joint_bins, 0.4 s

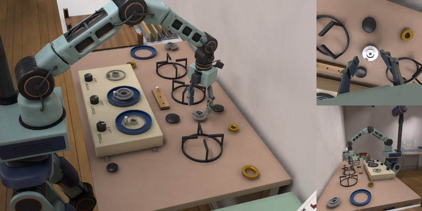R joints -7 55 5 74 -4 52 -19, 629 104 63, -1 1 -100, 51 -86 -1, 79. Torso joints 398. Base. Camera 125 -1054 966, 22 78 -59, 96 -27 0

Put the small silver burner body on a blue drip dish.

128 129 128 127 128 128 128 146 128 128 128 128
